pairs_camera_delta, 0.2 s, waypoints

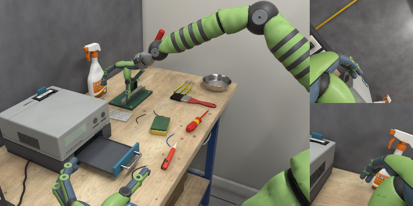R -160 -54 1190, -36 86 35, -79 -48 38, 117, tips 15 -25 142, 23 108 144, 6 107 144. L -86 125 540, 11 -49 86, 99 8 -8, 118, tips 15 27 141, 23 -110 144, 6 -110 144. Camera 671, 0 -87 -49

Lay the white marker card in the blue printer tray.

R: position x=-29 y=+35 z=+28 rotation rx=+7.8 ry=-0.8 rz=-16.6 grip=-1 thumb thumb_x=+0 thumb_y=+0 thumb_z=+0 index index_x=+0 index_y=+0 index_z=+0 middle middle_x=+0 middle_y=+0 middle_z=+0 | L: position x=+0 y=+0 z=+0
